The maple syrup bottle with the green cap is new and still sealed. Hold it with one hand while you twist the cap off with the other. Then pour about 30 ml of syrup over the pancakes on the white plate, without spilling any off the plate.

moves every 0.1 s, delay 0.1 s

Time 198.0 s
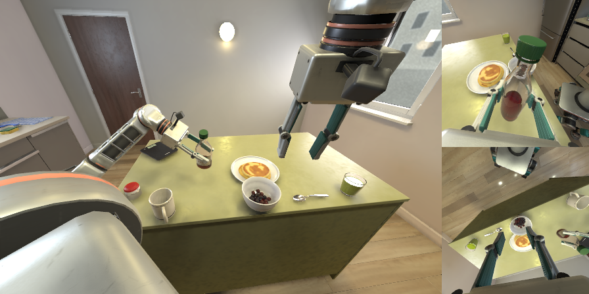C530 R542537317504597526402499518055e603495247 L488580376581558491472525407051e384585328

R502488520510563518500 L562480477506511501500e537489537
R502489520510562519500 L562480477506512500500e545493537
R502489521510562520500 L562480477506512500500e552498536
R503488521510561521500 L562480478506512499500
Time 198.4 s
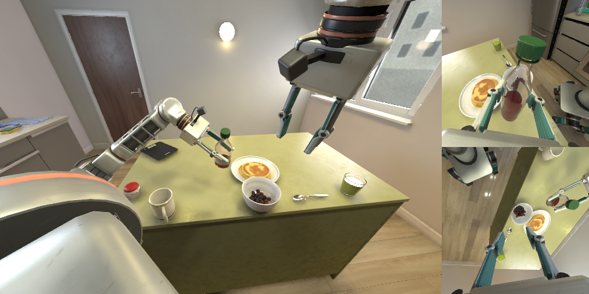C530 R543533324505594533446475580055e601497250 L511573368578560484458531415051e399581343

R502488521510561523500 L563480477506512499500
R502488521511560524500 L563480477506512499500
R502489520511559524500e496512511 L562480477506512500500
R502489520511557524500 L560482478506511500500
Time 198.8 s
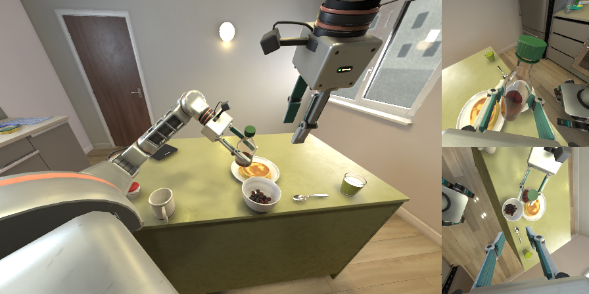C530 R544530330506592539506461592055e600498252 L528568362576561478449536422051e414580351

R502490517509551522500 L553484481505510499500
R501491515508542520500 L544486484504508499500
R501493510506531515500 L532489489503506499500e536494507
R500496507505521510500 L522492493502504499500
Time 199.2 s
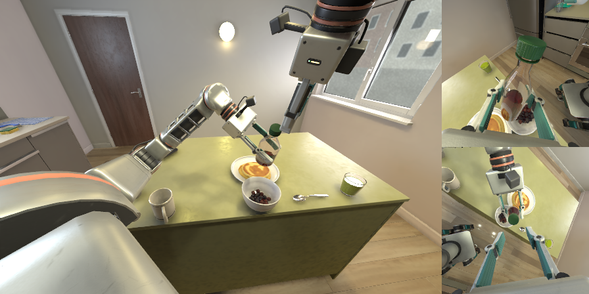C530 R544526336507589545565462566055e598502256 L546563355573562472440540431051e435576358

L512496496
hold
hold
R499499500500500501500
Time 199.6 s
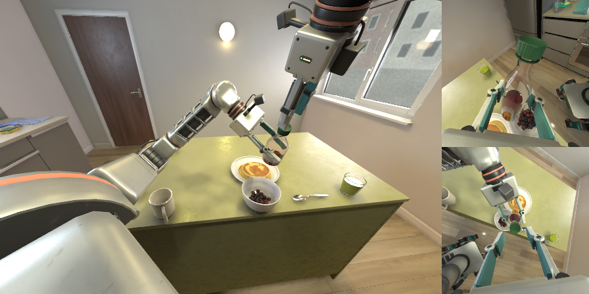C530 R544526337508588546573463558056e597503256 L549562354573562471439541432051e438576358

hold
L500499500
R500500500500500500500
R500501500
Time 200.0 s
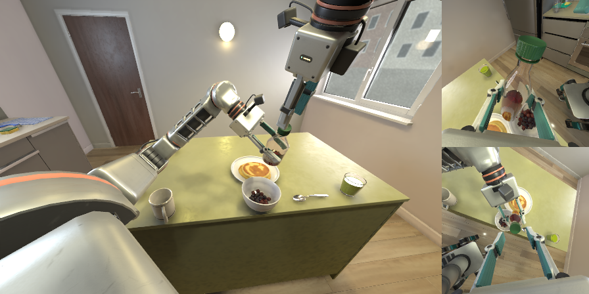C530 R544526337507588546573464558056e597503256 L549562354573562471439541432051e438576358

R500504501
R501509504
R501515508
R501519511
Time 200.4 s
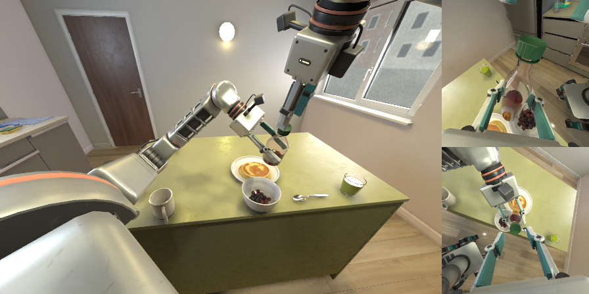C530 R544527338507588546573464558055e598503257 L549562354573562471439541432051e438576358

R501522512
R501520511
R501516509
R501511505
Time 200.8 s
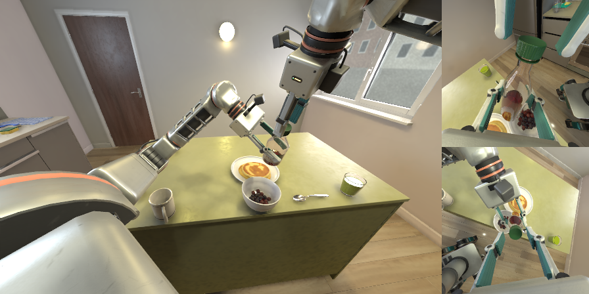C530 R545534342507589546573464558056e598508259 L549562354573562471439541432051e438576358

hold
R500502501
hold
R500500500500500500460
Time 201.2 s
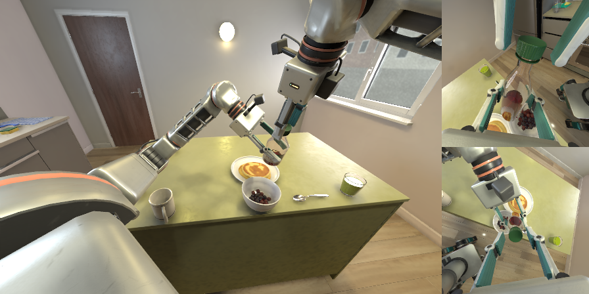C530 R545536343507588546573464558056e598509260 L549562354573562471439541432051e438576358

R500500500500500499460
R500500500500500499460
R500500500500500500465
hold
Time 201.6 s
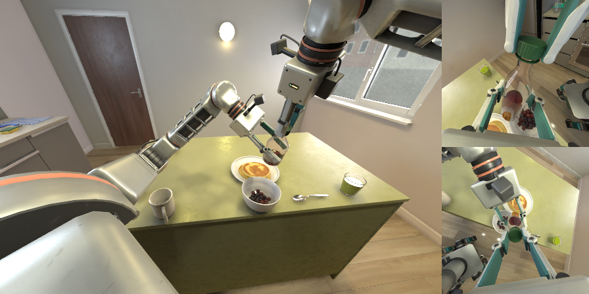C530 R545536343508588546573463558031e598509260 L549562354573562471439541432051e438576358

hold
hold
hold
R499499499499496497500
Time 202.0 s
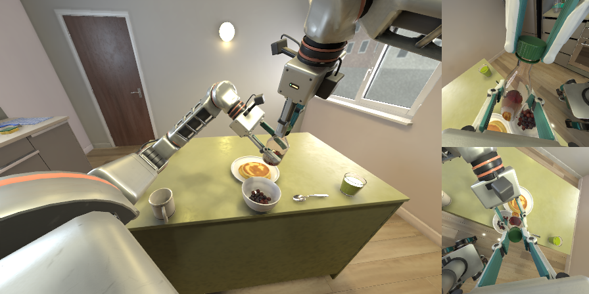C530 R545536343507588546573464558031e598509260 L549562354573562471439541432051e438576358

R500500499499491495500
R500500499498483491500
R500500500498476487500
R500499500497466482500
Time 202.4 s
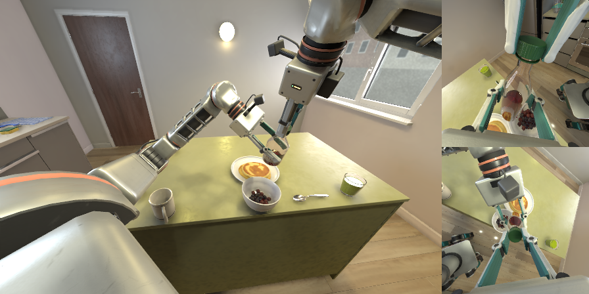C530 R545536343507588546563460566031e598509259 L549562354573562471439541432051e438576358

R500499500496458478500
R500499499495450474500 L500499500500500501500
R500500499495444471500
R500499499495441469500
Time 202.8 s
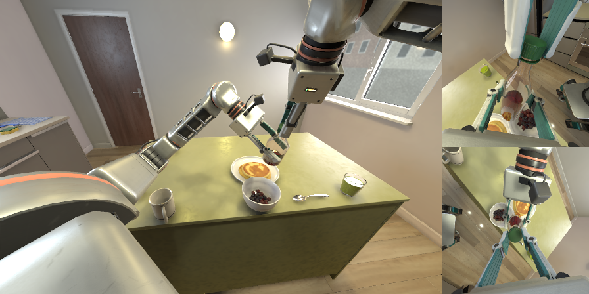C530 R545536343507589546516454587031e598505258 L549562354573562471439541432051e438576358

R499500499495439468500e498490494
R499499499495439468500
R499500499494439468500
R500499499494439468500
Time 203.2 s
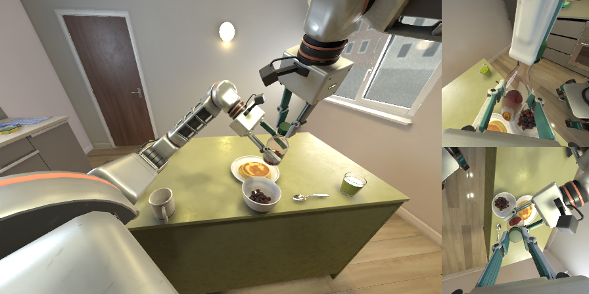C530 R545535342508589546436469570031e597500255 L549562354573562471439541432051e439575358

R500499499494439468500
R499499499495438468500
R499500499495438468500
R500500499494438468500
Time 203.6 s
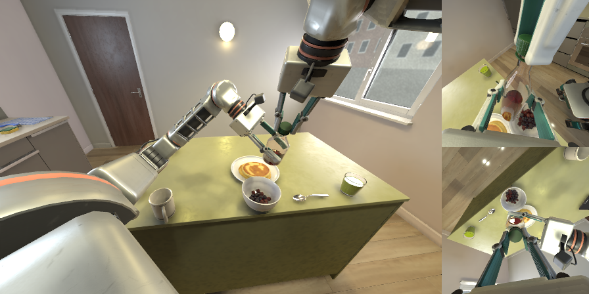C530 R545535342508588546401502513031e596497253 L549562354573562471438541433051e439575358

R500500499494439468500
R500499499494439468500
R500499499494439468500
R500499499494439468500
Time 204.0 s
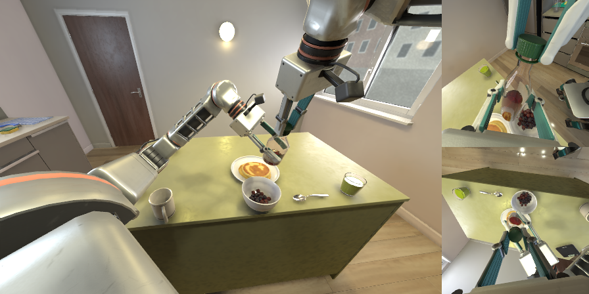C530 R545535342508588546422534448031e595494251 L549562354573562471439541432051e439575358

R500500499494439468500e499496497
R500500499494438468500
R500500499494438468500
R500500499494438468500
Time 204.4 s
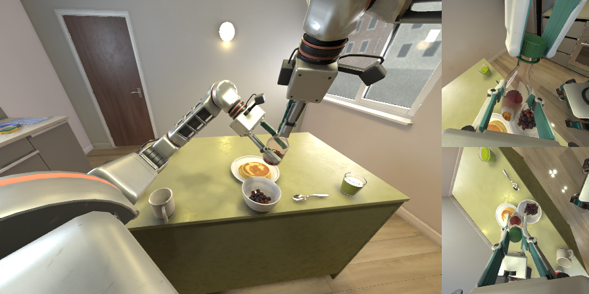C530 R545535342508588546478547414031e595493250 L550562354573562471438541432051e439575358

R500499499494439468500
R499499499494439468500
R500499500494440469500
R500500500495445471500
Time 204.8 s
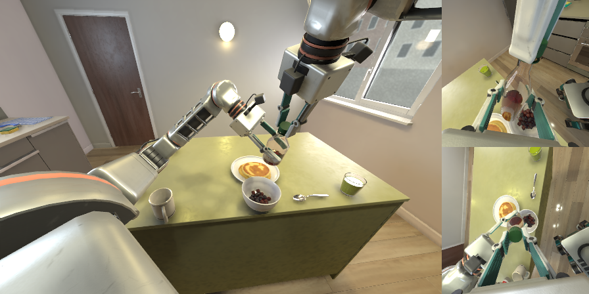C530 R545535342508588546552536422031e594491249 L549562354573562471438540432051e439575358

R500500499495452475500
R500499499496461480500
R499498498497470484500
R499497498499481490500
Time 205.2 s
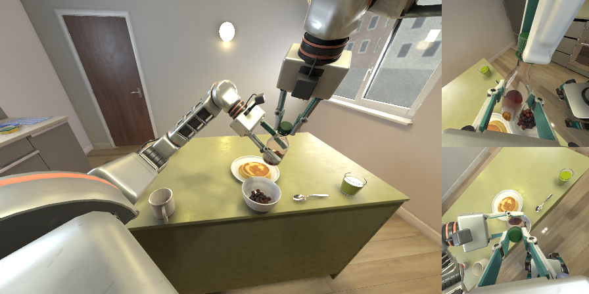C530 R545535342507589546592511463031e593489248 L550562354573562471438541432051e439575358

R499496498
hold
hold
hold
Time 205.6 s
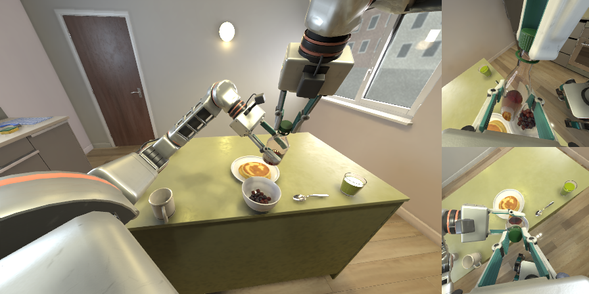C530 R545534342508588546595507471031e593488247 L549562354573562471438540432051e439575358

hold
R500496498
R499491495
R499484492
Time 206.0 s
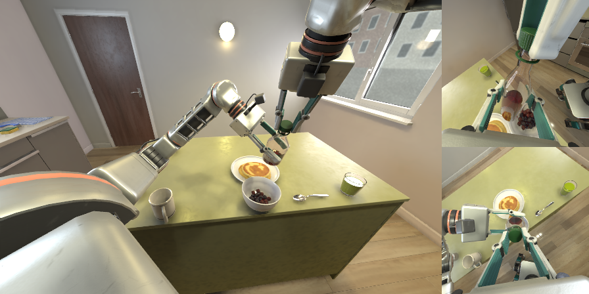C530 R545533341508588546595507471031e593488246 L549562354573562471438540432051e439575358

R498480489
R499481490499501500500 L499501504501499500500
R500487492499502501500 L500503510502498501500
R504502498498506503500 L500508521503496502500
